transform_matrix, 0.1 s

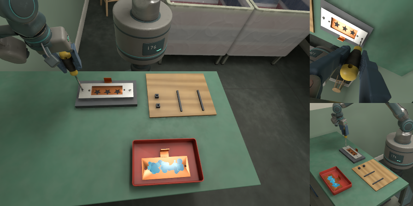R 364 -472 182, -18 13 -97, -23 -97 -8, 30. Base. Camera 818 -427 604, -41 33 -85, 47 88 11
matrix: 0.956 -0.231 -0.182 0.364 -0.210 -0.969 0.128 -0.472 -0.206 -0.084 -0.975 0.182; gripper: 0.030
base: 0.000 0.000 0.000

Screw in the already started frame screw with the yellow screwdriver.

matrix: 0.946 -0.263 -0.189 0.365 -0.244 -0.962 0.120 -0.471 -0.214 -0.067 -0.975 0.180; gripper: 0.022
